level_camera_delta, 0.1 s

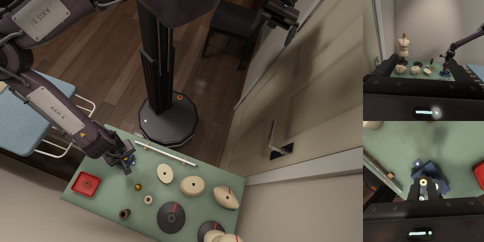R -184 809 161, 0 100 0, -79 0 -61, 14. L 326 403 494, -45 7 -89, -89 -10 44, 110. Base. Camera 886, 7 92 39, 100 -8 0

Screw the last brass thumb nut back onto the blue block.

R500501500500500500495 L500500500500500500500 B500500500
